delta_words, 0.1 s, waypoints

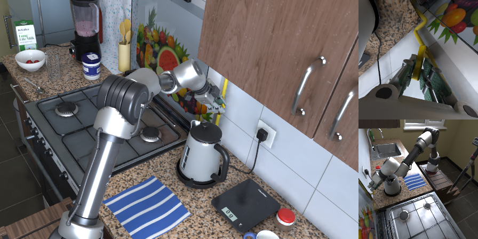R 246 849 1169, 58 76 31, 17 -48 86, 18. Camera 1088, 7 62 78, 99 -11 0

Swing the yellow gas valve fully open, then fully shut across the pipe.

R right 3 down 4 near 2 tipaway 3 cw 5 tipleft 1 close 4
